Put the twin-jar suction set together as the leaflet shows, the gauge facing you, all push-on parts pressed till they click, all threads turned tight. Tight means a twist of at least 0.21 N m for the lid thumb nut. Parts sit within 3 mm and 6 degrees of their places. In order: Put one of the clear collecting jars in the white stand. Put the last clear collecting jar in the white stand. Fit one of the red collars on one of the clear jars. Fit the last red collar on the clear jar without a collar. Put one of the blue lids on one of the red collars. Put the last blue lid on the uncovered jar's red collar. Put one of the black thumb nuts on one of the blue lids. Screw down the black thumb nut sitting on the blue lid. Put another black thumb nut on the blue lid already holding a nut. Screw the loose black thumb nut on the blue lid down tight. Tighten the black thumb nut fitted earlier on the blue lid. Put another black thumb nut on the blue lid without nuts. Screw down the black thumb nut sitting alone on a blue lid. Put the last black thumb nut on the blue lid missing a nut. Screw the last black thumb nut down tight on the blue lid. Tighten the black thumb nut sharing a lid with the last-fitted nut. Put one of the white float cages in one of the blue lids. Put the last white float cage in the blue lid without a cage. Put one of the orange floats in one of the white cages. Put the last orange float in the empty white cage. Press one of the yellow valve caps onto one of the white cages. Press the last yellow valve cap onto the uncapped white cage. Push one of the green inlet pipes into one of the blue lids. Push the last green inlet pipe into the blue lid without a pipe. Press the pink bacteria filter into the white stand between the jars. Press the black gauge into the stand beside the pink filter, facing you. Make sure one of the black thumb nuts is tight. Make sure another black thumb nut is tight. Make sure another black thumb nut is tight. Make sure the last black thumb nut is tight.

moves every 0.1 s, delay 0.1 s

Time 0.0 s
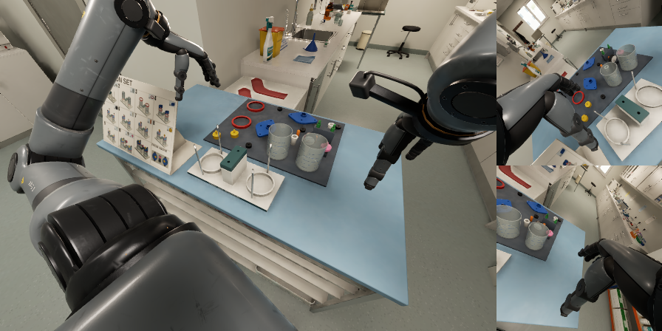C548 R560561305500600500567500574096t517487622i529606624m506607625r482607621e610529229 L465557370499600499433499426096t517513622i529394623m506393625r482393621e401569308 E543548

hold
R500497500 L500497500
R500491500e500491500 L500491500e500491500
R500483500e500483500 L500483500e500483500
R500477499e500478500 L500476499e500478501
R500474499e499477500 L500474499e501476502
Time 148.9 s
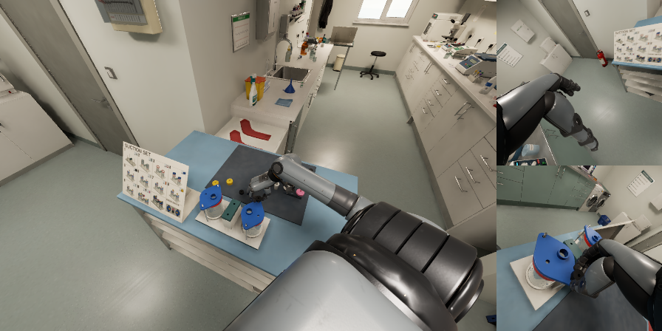C546 R511663361500600500400500500019t517528623i525564625m506563625r486543556e588603294 L355559218501600499562499421096t517513622i529394623m506393625r482393621e407570144 E462545

hold
R500497500
R500494500
R500495500
R500497500499500500500
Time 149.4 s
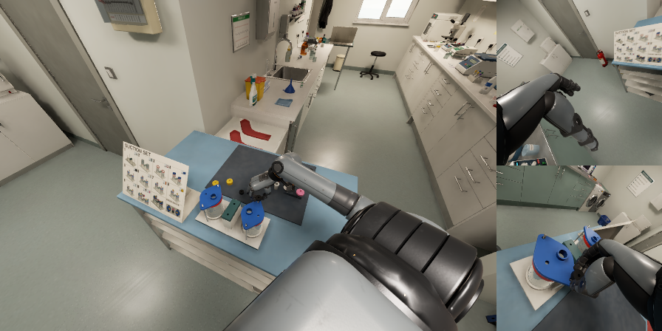C546 R511662361500600500400500500019t517528623i525564625m506563625r486543556e588603294 L355559218501600499562499421096t517513622i529394623m506393625r482393621e407570144 E462545

R500499500
hold
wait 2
R500501500
R500503500499500499500
R500504500
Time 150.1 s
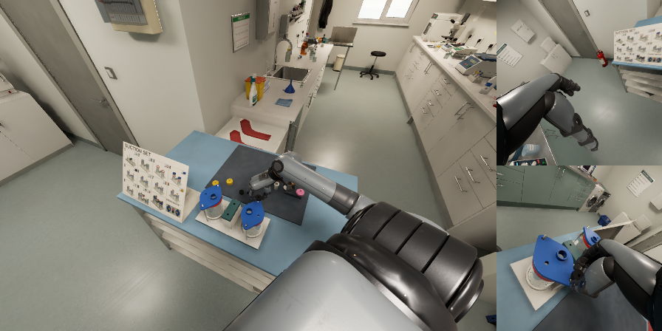C546 R511662361500600499400500500019t517528623i525564625m506563625r486543556e588603295 L355559218501600499562499421096t517513622i529394623m506393625r482393621e407570144 E462545

R500504501499500499500
R499505500
R499505500
R500505500
R501504500
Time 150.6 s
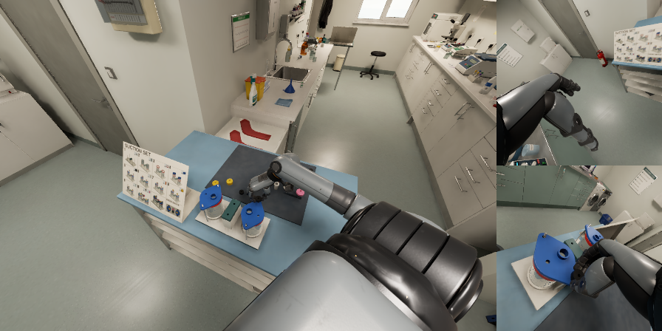C546 R511664361501600498400501500019t517528623i525564625m506563625r486543556e587603296 L355559218501600499562499421096t517513622i529394623m506393625r482393621e407570144 E462545

R501504500
R500505500
R500504500
R500500500
hold
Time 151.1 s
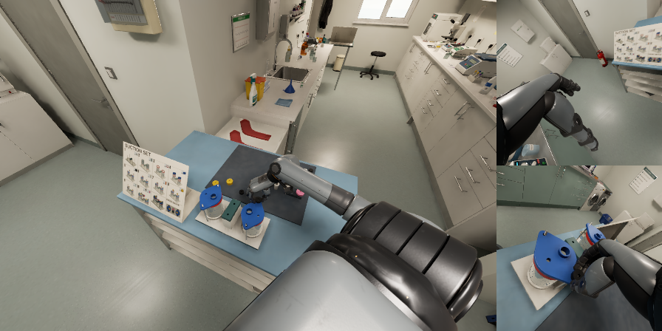C546 R511666362501600498400501500019t517528623i525564625m506562625r486543556e587604296 L355559218501600499562499421096t517513622i529394623m506393625r482393621e407570145 E462545

hold
hold
hold
hold
R501501499501506500500
R501501499502514501500
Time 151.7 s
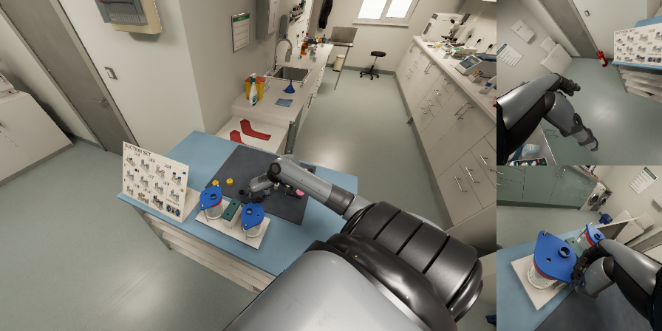C546 R511666361501600498400501501019t517528623i525564625m506562625r486543556e587604296 L355559218501600499562499421096t517513622i529394623m506393625r482393621e407570144 E462545

R501502499502531501500
R500502499501546500500e493523454
R500502499500553500500
R500502499500555500500e459537445
R500502499500555500500
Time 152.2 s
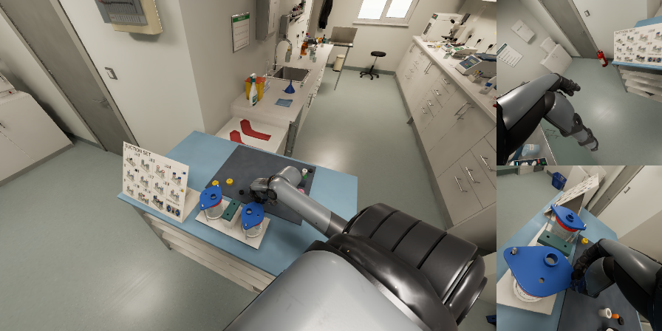C546 R511666362500600500426500567019t517529623i525564625m506563625r486543556e584613278 L355559218501600499562499421096t517513622i529394623m506393625r482393621e407570145 E462545

R500502498500555499500e444527462
R499502498500555499500e462515485
R499502498500555499500t502514496m500492496e478507508
R500502499500555500500e480506520
R500502499500556500500e476506529
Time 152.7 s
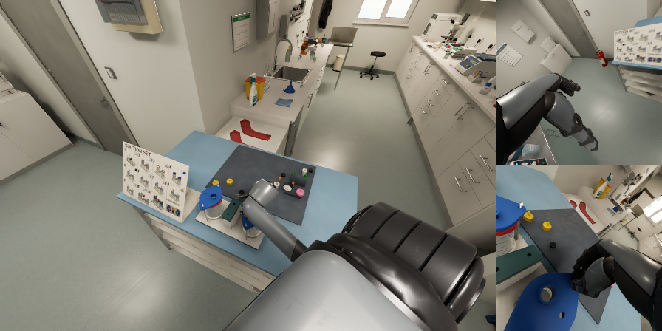C546 R511666362500600499519501598018t517529623i525565625m506563625r486543556e562625265 L355559218501600499562499421096t517513622i529394623m506393625r482393621e407570144 E462545

R500501499500555499500e471504533
R500501499500551499500e470502533
R500501498500532499500e481500522
R500501498499512499500
hold
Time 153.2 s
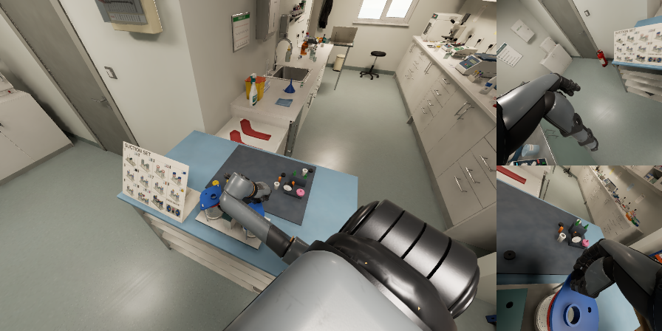C546 R511666361500600501584500555018t517529623i525565625m506563624r486543556e550626279 L355559218501600499562499421096t517513622i529394623m506393625r482393621e408570144 E462545

hold
R501500499500498500500t501510498i500493498m500494498
R501499500500493500500t500503499i500497499m500498499
R501499501500476500500t499500500i500501500m500501500
R501500501500458500500t499499500i500502500m500502500
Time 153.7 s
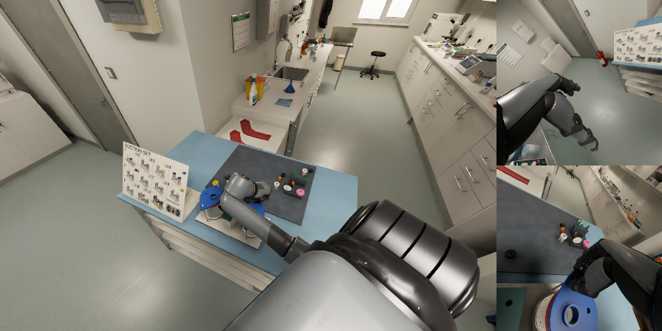C546 R511666362500600500579500562020t518528624i525565625m506563624r486543556e550626280 L355559218501600499562499421096t517513622i529394623m506393625r482393621e407570144 E462545

R501500500500449500500t500499500i500502500m500502500e560483496
R501500500500447500500t500498500i500503500m500503500
R500500500500448500500t500496500i500505500m500506500r500499502
R500500500499448501500t500496499r500499505e554463512
R500499500499447501500t500497500r500497506
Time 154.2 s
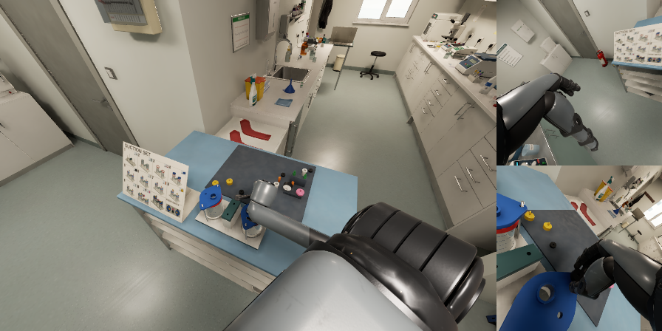C546 R511666362501600500496500600029t517524624i526570625m506569624r487542557e578617279 L355559218501600499562499421096t517513622i529394623m506393625r482393621e407570144 E462545

R500499500500447501500t500499500r500498506
R499499500500447501500r500499505
R499499500499450501500r500500504e521425559
R500498501499459501500
R501498503499470501500
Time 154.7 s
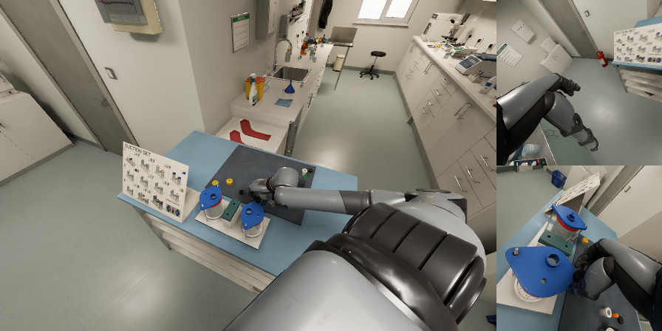C546 R510666361501600500415501553033t517522624i526571625m506571624r487540566e598586300 L355559218500600499562499421096t517513622i529394623m506393625r482393621e407570145 E462545

R501498502500474501500
R503498503500475500500
R503498502500475500500
R500498501499472500500e491507508
R499499500499471500500e493524501
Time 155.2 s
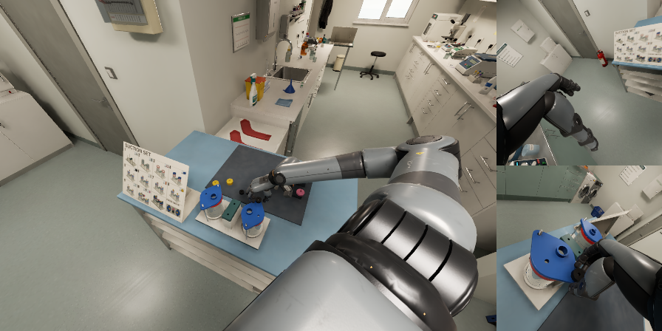C546 R512666361501600501400501506033t517522624i526571625m506571624r487540566e593565318 L355559218501600499562499421096t517513622i529394623m506393625r482393621e407570144 E462545

R499499500499475501500
R500499500499486500500
hold
hold
hold
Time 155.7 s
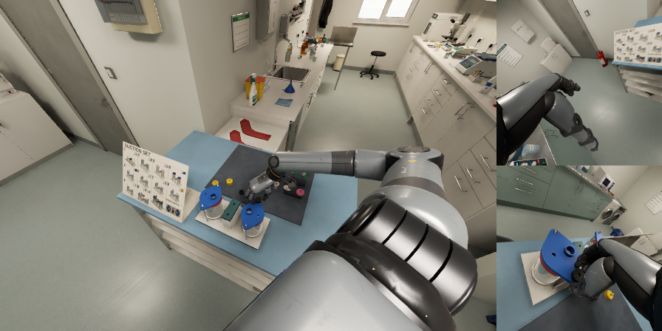C546 R511666361501600500403501477033t517522624i526571625m506571624r487540566e590573318 L355559218501600499562499421096t517513622i529394623m506393625r482393621e407570144 E462545

R500499500500501501500t500505500i500496500m500496500
R499500500500502501500i500495500m500495500
R500500500500503500500t500505500
R500500500500506500500t500504500i500495500m500495500
R500500500500515500500t500504500i500495500m500495500
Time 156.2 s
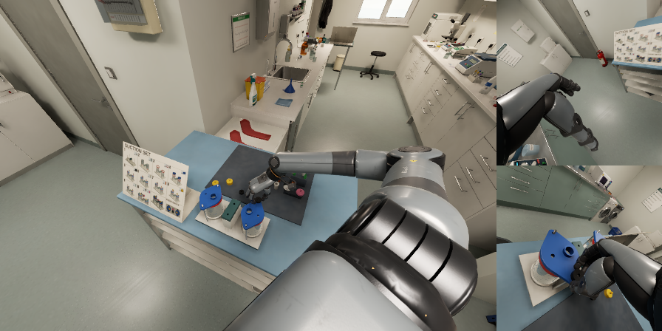C546 R511666361500600500402500481023t517527624i525567625m506567624r487540566e590572318 L355559218501600499562499421096t517513622i529394623m506393625r482393621e407570144 E462545

R500500500500524500500t500499500i500500499m500495500
R501500501500528500500t500504499i500498499m500500499e509487494
R501500501500528500500t501510497i500495498m500498498r500500498e510498489
R499501499500527501500t502516495i499491498m500495497r500500497
R498500498500527501500
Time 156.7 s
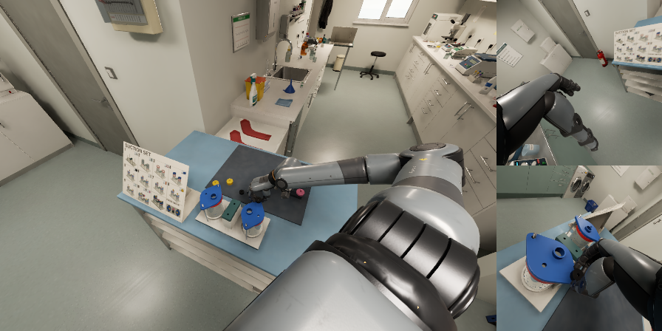C546 R511666361501600499404501527020t516529623i525566624m506564624r487540565e595568315 L355559218501600499562499421096t517513622i529394623m506393625r482393621e407570144 E462545

R498500499501527501500r500500497
R498500499501534500500r500500497
R498500499500544500500t504515496
R499500500500551500500r500500497
R499500500501553499500
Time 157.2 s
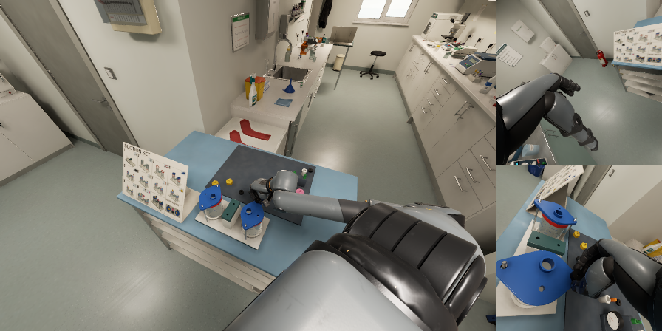C546 R510666361499600499441500580019t515529623i525565624m506563623r487540561e597592294 L355559218500600499562499421096t517513622i529394623m506393625r482393621e407570144 E462545

R499500500501553499500
R499500501500553499500r500501498e449543481
R499500501500552499500
R499500501500552499500
R500500501500553499500t504515496m500496499r500501499e439523505
